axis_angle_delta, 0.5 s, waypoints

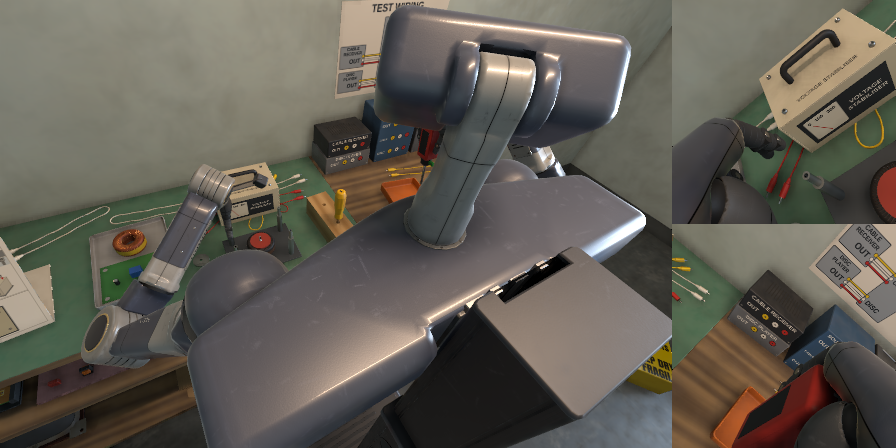R 396 -374 321, 0 0 -100, 100 0 0, 36, tips 16 13 124, 20 64 127, 3 63 126, -13 57 122, -28 56 109. L 510 157 155, 0 0 -100, -100 5 0, 96, tips 15 12 123, 24 -105 125, 6 -106 125, -10 -40 66, -21 -39 60. Base. Camera -118 230 789, 57 -38 -73, -48 -87 8

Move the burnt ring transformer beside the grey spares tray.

right position: 0.0 0.0 0.1; gripper: 2.1; thumb: 0.3 3.7 -0.9; index: 0.0 -2.3 -0.8; middle: 0.1 -1.2 -0.5; ring: 0.0 0.0 0.0
left position: -1.7 -7.9 -4.2; rotation: -0.32 0.94 -0.15 0.3; thumb: 0.0 0.0 0.0; index: 0.0 -0.1 0.0; middle: 0.0 0.0 0.0; ring: 0.0 0.0 0.0; little: 0.0 0.0 0.0
base: 0.0 0.0 0.0
